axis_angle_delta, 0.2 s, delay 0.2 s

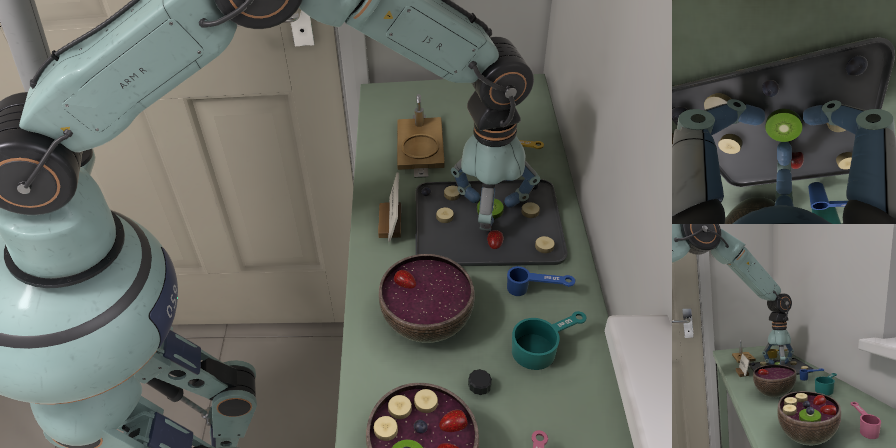R 586 67 866, 0 0 -100, 64 -76 0, 46, tips 0 -31 133, 27 16 133, -27 16 133. Camera 389 -707 1641, -4 71 -70, 99 -5 -11

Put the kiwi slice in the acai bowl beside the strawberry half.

position: 0.0 0.0 -0.1; rotation: 0.26 -0.96 -0.12 0.1; gripper: 3.8; thumb: 0.0 0.4 0.0; index: -0.5 -0.3 0.0; middle: 0.4 -0.3 0.0
